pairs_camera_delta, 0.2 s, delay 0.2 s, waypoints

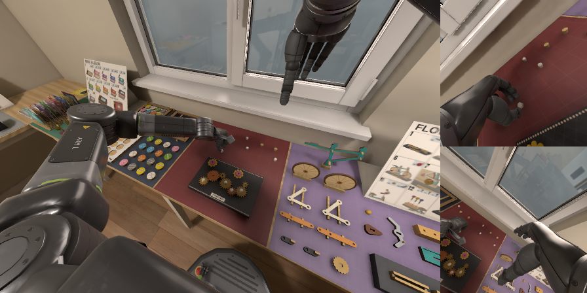R 142 -128 304, 3 67 74, 40 -69 61, 96, tips 15 -12 123, 21 106 124, 4 106 125, -13 107 122, -28 104 102. L 7 3 728, 3 67 74, -46 67 -58, 20, tips 15 -30 124, 24 -65 126, 7 -64 125, -10 -40 66, -21 -39 59. Camera 575, -3 -67 -74

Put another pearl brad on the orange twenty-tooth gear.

R: position x=+0 y=+0 z=+0 rotation rx=+0.1 ry=+0.0 rz=+0.0 | L: position x=+1 y=+14 z=+15 rotation rx=-0.6 ry=-0.3 rz=-0.4 grip=+1 thumb thumb_x=+0 thumb_y=+0 thumb_z=+0 index index_x=+0 index_y=+0 index_z=+0 middle middle_x=+0 middle_y=+0 middle_z=+0 ring ring_x=+0 ring_y=+0 ring_z=+0 little little_x=+0 little_y=+0 little_z=+0
